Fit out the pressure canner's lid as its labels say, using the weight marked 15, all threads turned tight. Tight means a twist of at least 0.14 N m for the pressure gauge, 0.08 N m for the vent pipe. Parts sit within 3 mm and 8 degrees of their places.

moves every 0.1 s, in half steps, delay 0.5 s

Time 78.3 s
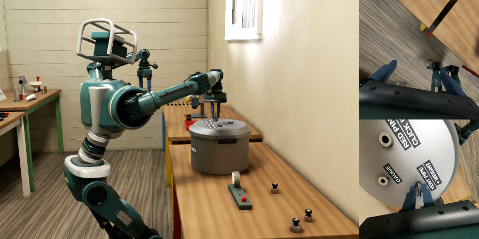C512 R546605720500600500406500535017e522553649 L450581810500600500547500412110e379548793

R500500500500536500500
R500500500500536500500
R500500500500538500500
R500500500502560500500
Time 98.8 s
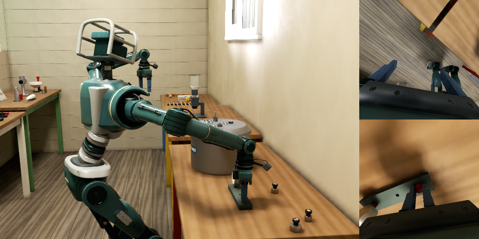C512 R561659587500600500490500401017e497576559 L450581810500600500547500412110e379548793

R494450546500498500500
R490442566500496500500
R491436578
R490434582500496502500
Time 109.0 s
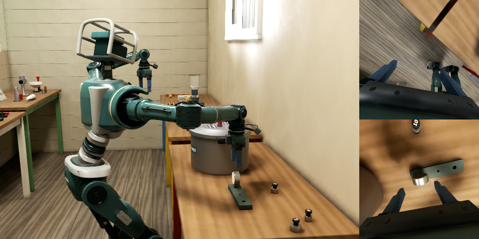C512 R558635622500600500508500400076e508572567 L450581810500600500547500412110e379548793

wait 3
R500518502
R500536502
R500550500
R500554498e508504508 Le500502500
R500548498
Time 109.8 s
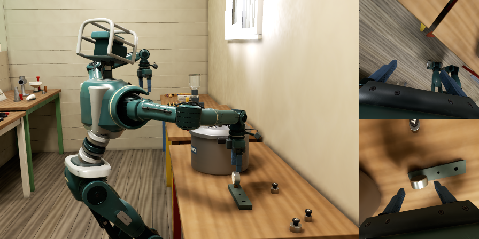C512 R559638622500600500507500400076e508573567 L450581810500600500547500412110e379548793

R500532500
R498516500
hold
hold
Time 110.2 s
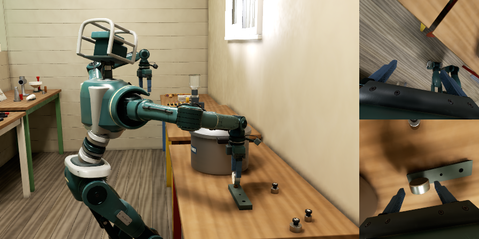C512 R559647622500600500507500400076e509574568 L450581810500600500547500412110e379548793

R500500498500500500460
R500500498500500500460
R500500500500500500460
R500500500500500500460
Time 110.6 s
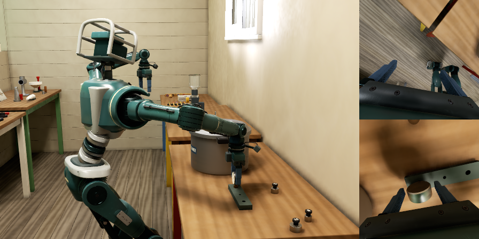C512 R558653622500600500507500400076e510574570 L450581810500600500547500412110e379548793

R500500500500500500460
R500500500500500500490
R500500500500500500490
R500500500500500500490
hold
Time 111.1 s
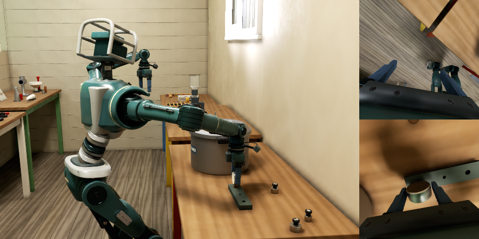C512 R558653622500600500508500400062e510574569 L450581810500600500547500412110e379548793

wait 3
R500492500
R500484500
R500472502
R501462506
R502440516500496500500
R502422528500494500500
R503408538500490500500
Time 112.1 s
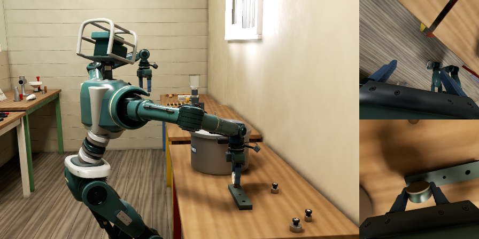C512 R558652622500600500508500400054e509574569 L450581810500600500547500412110e379548793

R502406545500488500500
R502406553500486500500e524464533
R503408557498484500500e528462541
R504410563498484500500
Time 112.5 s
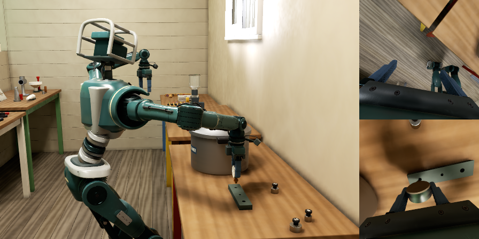C512 R559646623500600500508500400054e509573569 L450581810500600500547500412110e379548793

R505416567500484500500
R504422573502484500500
R504428579500484500500
R505436585500482500500
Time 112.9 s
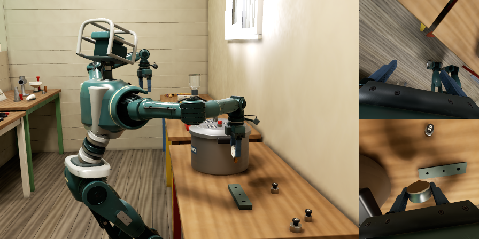C512 R559624633500600500517500401054e512568573 L450581810500600500547500412110e379548793

R506444591500484500500
R505454595500484500500e518462588
R505460601502484500500e513466591
R505468603502484500500
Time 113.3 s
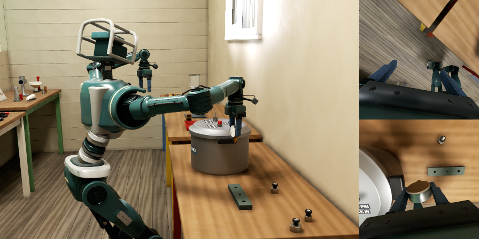C512 R560605647500600500529500404054e519560584 L450581810500600500547500412110e379548793

R507476603500484498500
R507484603500484498500
R505490601500484498500
R506498587502486500500
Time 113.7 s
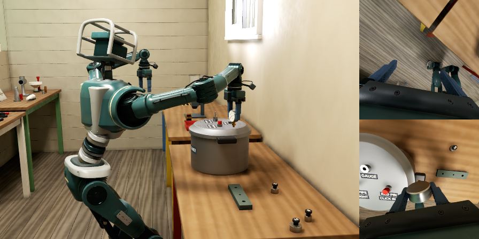C512 R561594663500600500539500408054e524553602 L450581810500600500547500412110e379548793

R504504571502488500500
R505510548502492498500
R502512528500494498500
R501508512
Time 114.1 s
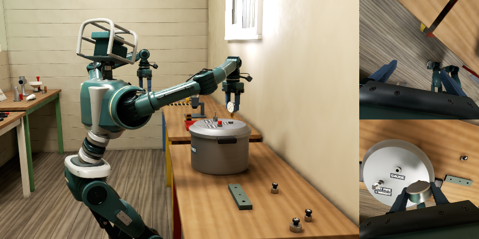C512 R562587688500600499551500414054e526549625 L450581810500600500547500412110e379548793

hold
hold
hold
hold
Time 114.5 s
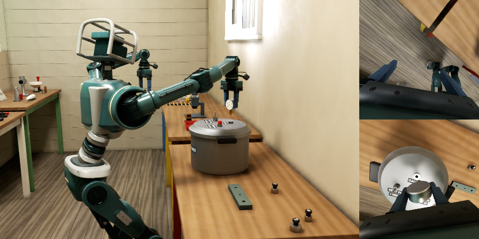C512 R563588703499600500559500419054e523550643 L450581810500600500547500412110e379548793

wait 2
R500502500
R500506500
R500508500
R500510498
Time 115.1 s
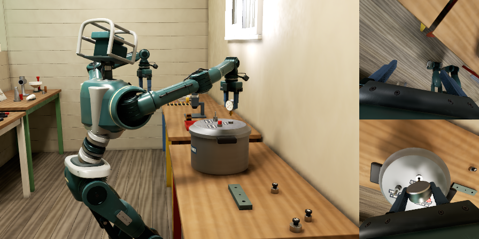C512 R563589706500600500560500420054e523550645 L450581810500600500547500412110e379548793

R500510498
R500510500
R500510500
R500510500
R502508500
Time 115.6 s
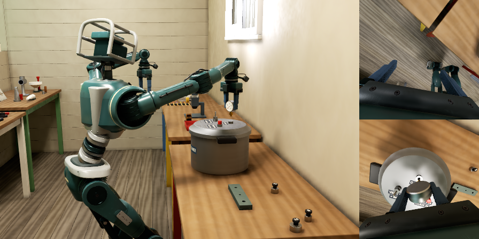C512 R563590706500600500560500420054e523551644 L450581810500600500547500412110e379548793

R500508500
R500510500
R500510500
R500510500
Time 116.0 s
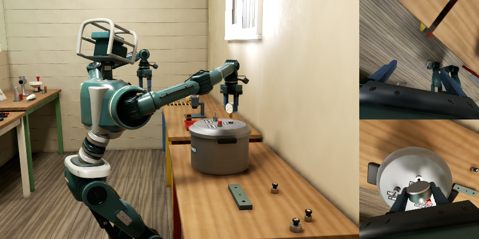C512 R563593706500600500560500420054e524552643 L450581810500600500547500412110e379548793

R500510500
R500510500
R500510500
R500510498
